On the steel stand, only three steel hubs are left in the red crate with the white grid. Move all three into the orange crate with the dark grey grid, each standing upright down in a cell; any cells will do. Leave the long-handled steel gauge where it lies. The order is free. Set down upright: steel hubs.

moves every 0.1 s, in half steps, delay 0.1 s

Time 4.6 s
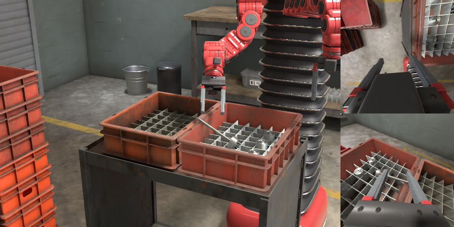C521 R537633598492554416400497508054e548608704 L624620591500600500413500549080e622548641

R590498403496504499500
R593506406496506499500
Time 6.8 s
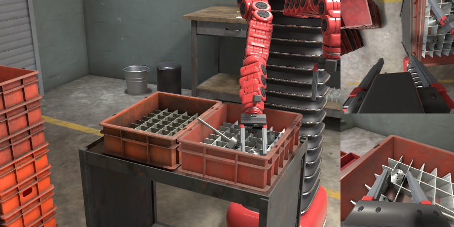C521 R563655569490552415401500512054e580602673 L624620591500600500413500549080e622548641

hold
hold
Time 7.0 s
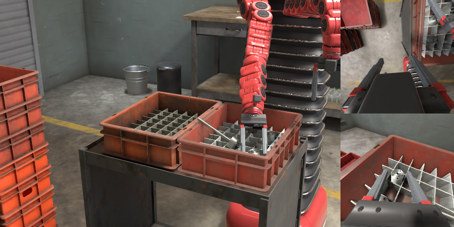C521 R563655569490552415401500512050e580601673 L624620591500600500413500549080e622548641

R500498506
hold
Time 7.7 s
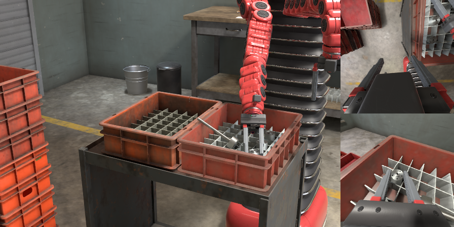C521 R563655569490551415401500512035e580602674 L624620591500600500413500549080e622548641

R499454501
R500438500
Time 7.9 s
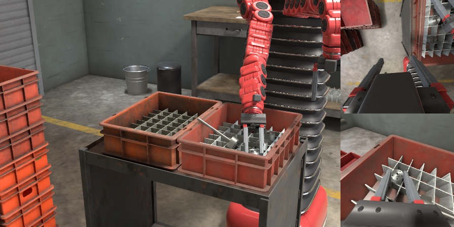C521 R562654569490552415401500512035e581600674 L624621591500600500413500549080e622548641

R500424503
R500416503
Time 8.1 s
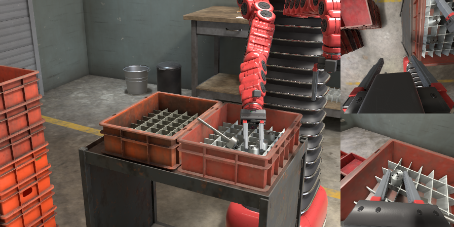C521 R563649569490553416401500512035e582597674 L624620591500600500413500549080e622548641

R500404503
R494396503497502500500
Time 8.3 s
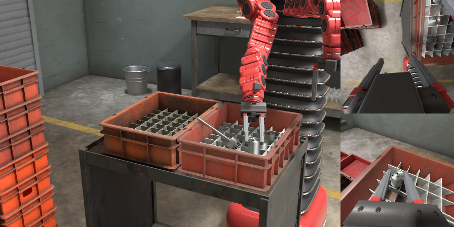C521 R563642569490553416401500511035e583593675 L624620591500600500413500549080e622548641

R472394515497506500500
R443404532497510500500
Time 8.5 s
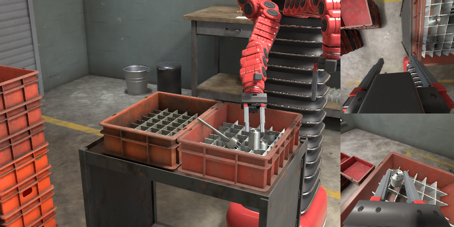C521 R562633570490552415401500512035e583588676 L624620591500600500413500549080e622548641

R410426550499514501500e455486537
R389450561499516501500e425516548
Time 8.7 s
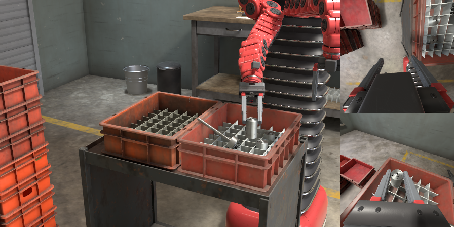C521 R557625572487552416401500515035e581586679 L624620591500600500413500549080e622548640

R378470567497518500500e403536555
R374486571497520500500e391544559
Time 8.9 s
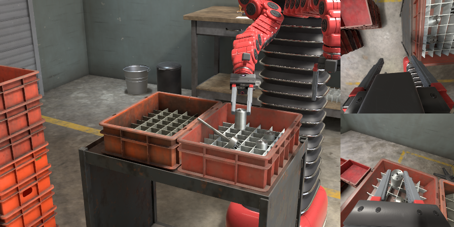C521 R544621579481552417402500522035e573588684 L624620591500600500413500549080e622548640

R375494573499520499500e392538558
R375498573499520501500e397536552
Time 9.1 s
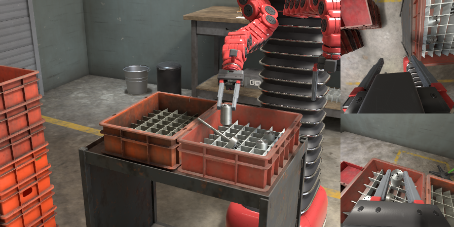C521 R536620584477552418404500527035e563592690 L624620591500600500413500549080e622548640

R375500573499522499500e407532548
R375502573497522500500e417532546
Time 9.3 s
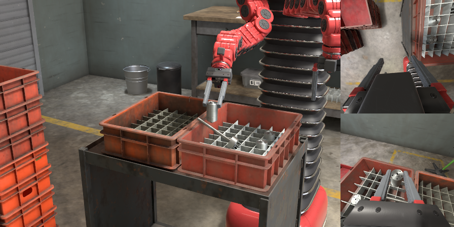C521 R525621590472552420405499533035e555594694 L624620591500600500413500549080e622548640

R377512571497520500500e428532542
R381530570499518501500e442532539
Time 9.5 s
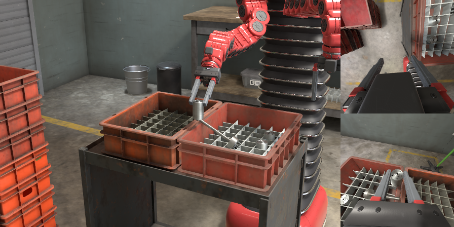C521 R512622597465552422409500540035e548597698 L624620591500600500413500549080e622548641

R398558561500518500500e464538530
R420576548500516500500e485542522
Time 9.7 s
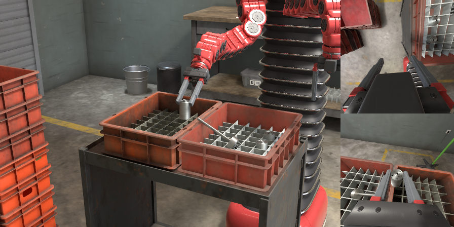C521 R504625602462552423410500544035e544600702 L624620591500600500413500549080e622548641

R453580530e502538507 L503498503
R477568519499506501500e511530502
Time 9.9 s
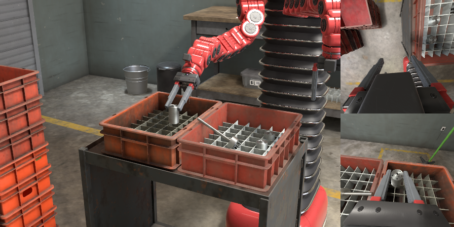C521 R497633605459552425412500548035e543604703 L624620591500600500413500549080e622548641

R495538509
R502516507
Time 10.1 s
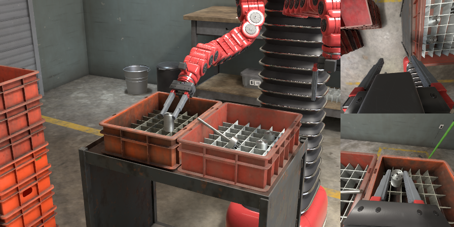C521 R495639606458552426413500549035e544606704 L624620591500600500413500549080e622548641

hold
L500496503
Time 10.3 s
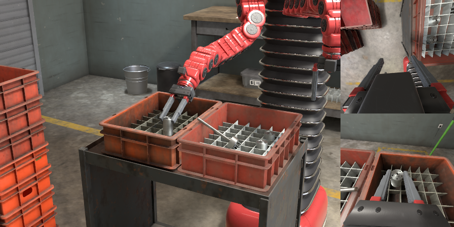C521 R495641607457552426413500550035e545606704 L624620591500600500413500549080e622548641

hold
hold
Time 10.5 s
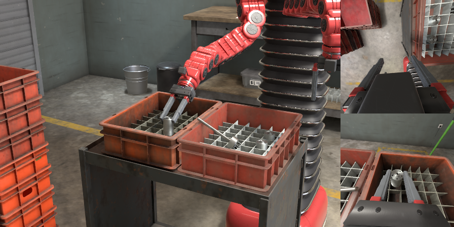C521 R495641607457552426413500550035e545606704 L624620591500600500413500549080e622548641

hold
R502492504
R502490504
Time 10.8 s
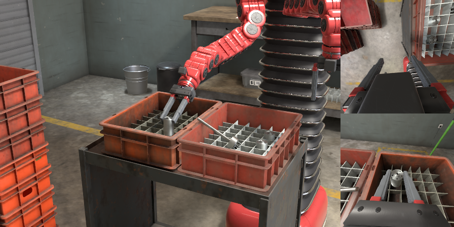C521 R495641607458552426413500550035e545606704 L624620591500600500413500549080e622548641

hold
L503498503
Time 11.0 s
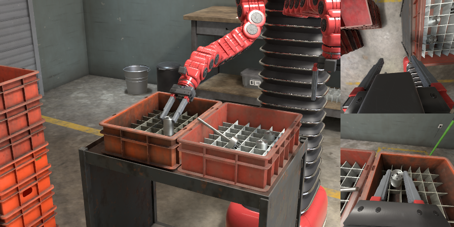C521 R495640607457552426413500550035e545606704 L624620591500600500413500549080e622548641

hold
hold
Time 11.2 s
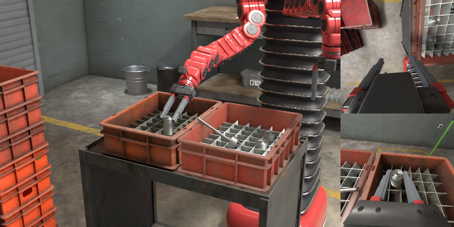C521 R495640607457552426413500550035e545606704 L624620591500600500413500549080e622548641

hold
R502504504501500499500
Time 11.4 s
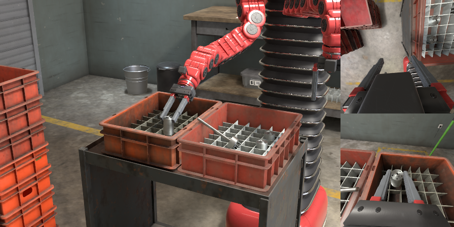C521 R495640607457552426413500550035e545606704 L624620591500600500413500549080e622548641

R502512504504500496500
R502520504
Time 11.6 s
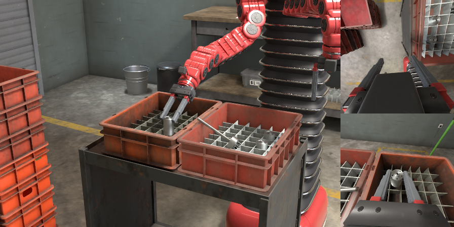C521 R495641607458553426413500550035e545606703 L624620591500600500413500549080e622548641

R501522501
R503530503
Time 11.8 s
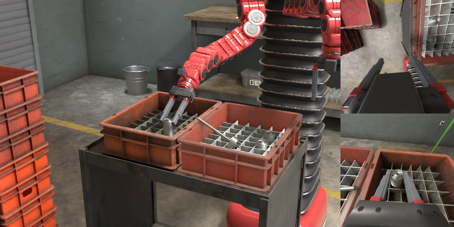C521 R495644607459554427413501549035e545607703 L624620591500600500413500549080e622548641

R503538503
R504542504
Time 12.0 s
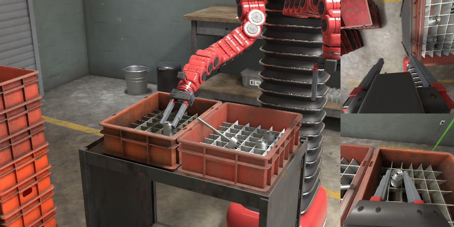C521 R495647607459554427413501550035e546608702 L624620591500600500413500549080e622548641

R504540504
R503530503
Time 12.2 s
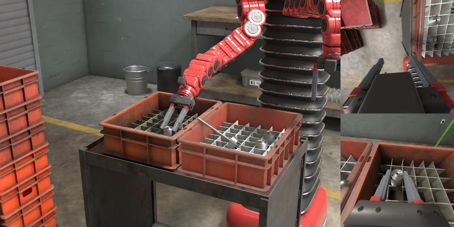C521 R495652607459554427413501549035e547610702 L624620591500600500413500549080e622548641

R501522501
R501510501
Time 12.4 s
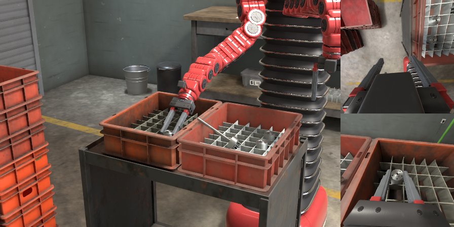C521 R495655607459554427413501550035e548611701 L624620591500600500413500549080e622548641

hold
hold
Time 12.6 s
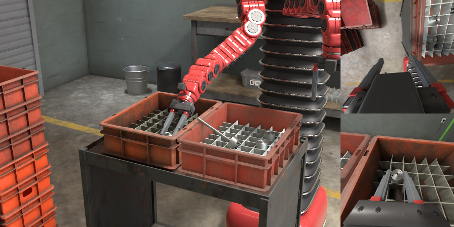C521 R495655607459554427413501550035e548612701 L624620591500600500413500549080e622548641

hold
R501496501500500500519
hold
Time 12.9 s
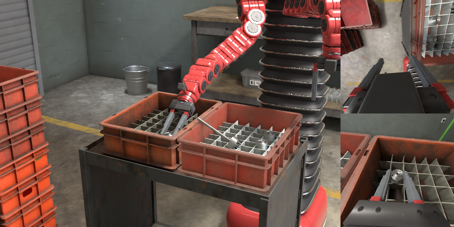C521 R495655607459554427413501550035e548612701 L624620591500600500413500549080e622548641

hold
hold
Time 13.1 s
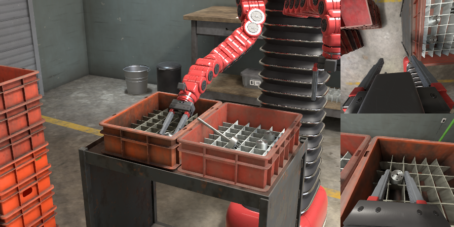C521 R495655606459554427413501550054e548611700 L624620591500600500413500549080e622548641

R502496504
R502482504
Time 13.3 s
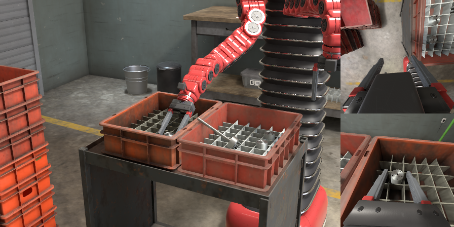C521 R495655606459554427413501550054e548611700 L624620591500600500413500549080e622548641

R500462503
R500436503
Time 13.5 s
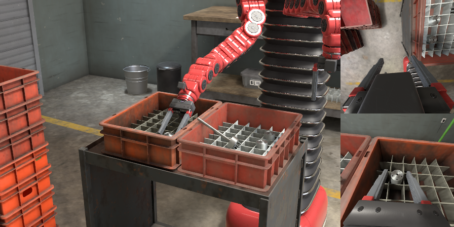C521 R495652607458554427413500550054e547610701 L624620591500600500413500549080e622548641

R507418501
R527406495500496500500
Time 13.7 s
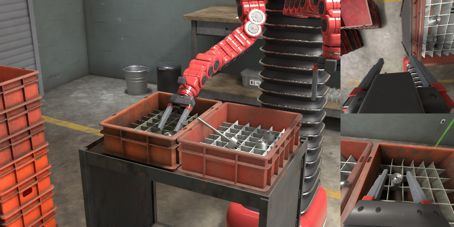C521 R495646607458554427413500550054e546607702 L624620591500600500413500549080e622548640

R556408486500490500500
R588426478500486500500
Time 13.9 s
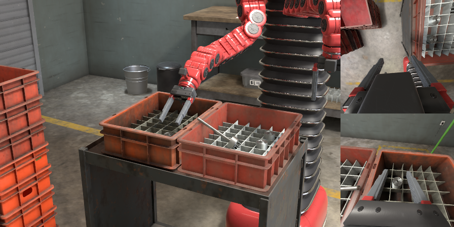C521 R499638606460554426412500548054e545604703 L624620591500600500413500549080e622548640

R612450473500482500500e513494498
R626474470500480500500e524508492 Le499500499
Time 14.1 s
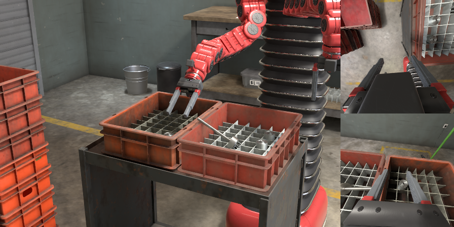C521 R508633604463554424410500544054e547602704 L624620591500600500413500549080e622548640

R632484467499476499500
R635490466499474499500
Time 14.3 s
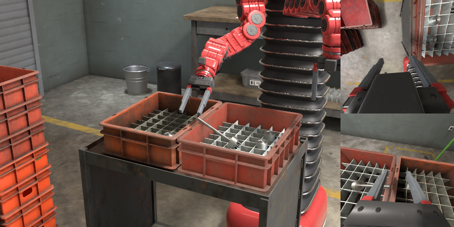C521 R523631600470553421407500536054e549603703 L624620591500600500413500549080e622548640

R636496468499474499500
R636496468499474499500
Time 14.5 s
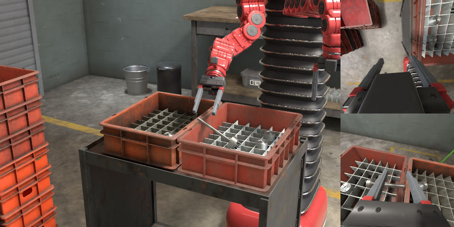C521 R532631598474553419405500530054e552604702 L624620591500600500413500549080e622548640

R635498469499474499500
R632502469500476500500
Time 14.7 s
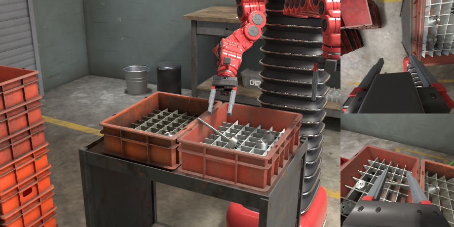C521 R544631595481553417403500523054e556605700 L624620591500600500413500549080e622548640

R632506469500478500500
R628516471500480500500
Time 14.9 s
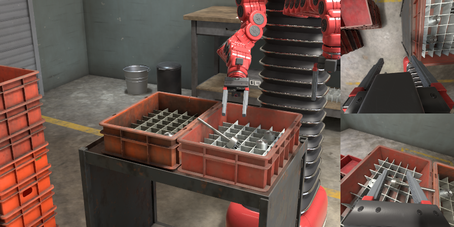C521 R555632592486553416401500516054e561605698 L624620591500600500413500549080e622548640

R616524474499484499500e563508476 Le503500494
R584536483499490501500
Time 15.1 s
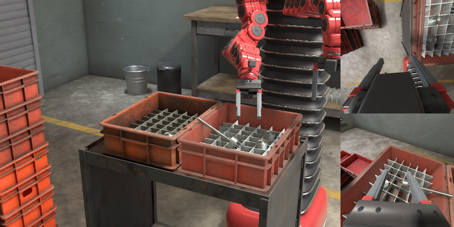C521 R566634589491553416401500510054e567607696 L624620591500600500413500549080e622548640

R555542491499494501500
R524532498
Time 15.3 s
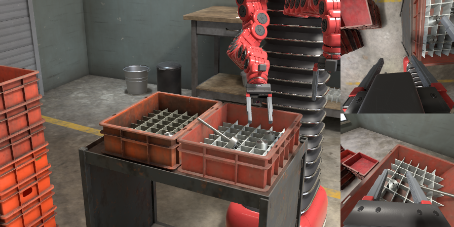C521 R572638588493553415400500508054e571608695 L624620591500600500413500549080e622548640

hold
hold
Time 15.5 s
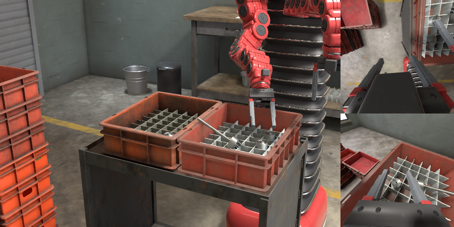C521 R573640587493553415400500508054e572609695 L624620591500600500413500549080e622548640

R500496503
hold
R500500503
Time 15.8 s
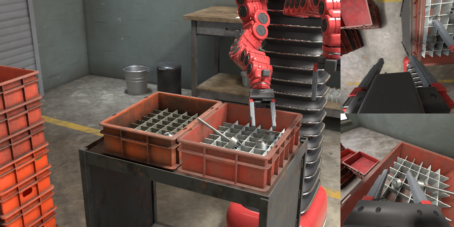C521 R573640588493553415400500508054e572609695 L624620591500600500413500549080e622548640

R499516501
R499536501
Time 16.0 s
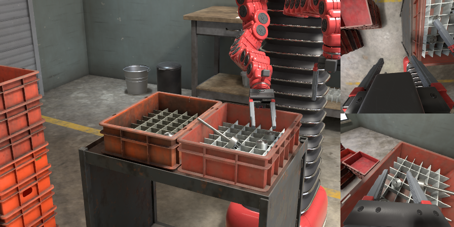C521 R573641588493553415400500508054e572609695 L624620591500600500413500549080e622548640

R499556501e516514501 Le497500497
R500566503e520518499 Le499500499
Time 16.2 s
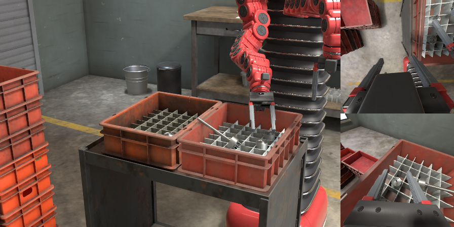C521 R573646587494553415400500507054e573611695 L624620591500600500413500549080e622548640

R499560504500500500500e521518498
R499546504e521514498
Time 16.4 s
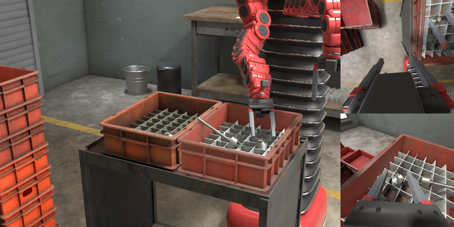C521 R573652587494553415400500507054e575613695 L624620591500600500413500549080e622548641

R499524504e513506495
hold
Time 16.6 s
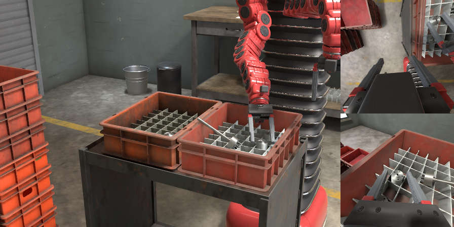C521 R573655587494553415400500507054e576614695 L624620591500600500413500549080e622549641

hold
R503498503500500500466
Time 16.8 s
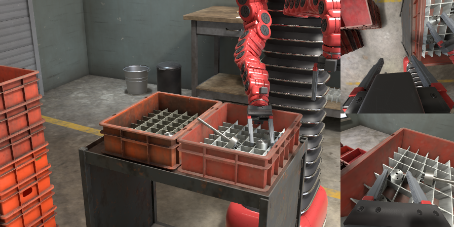C521 R573655587494553415400500507054e576613696 L624620591500600500413500549080e622548640

L500496503
hold
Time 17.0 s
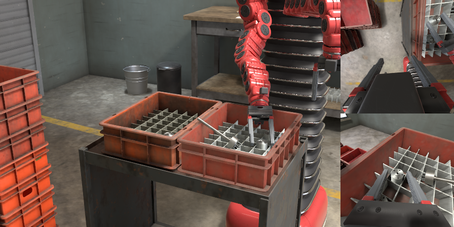C521 R573655587494553415400500507041e576613695 L624620591500600500413500549080e622548640

hold
R500498503
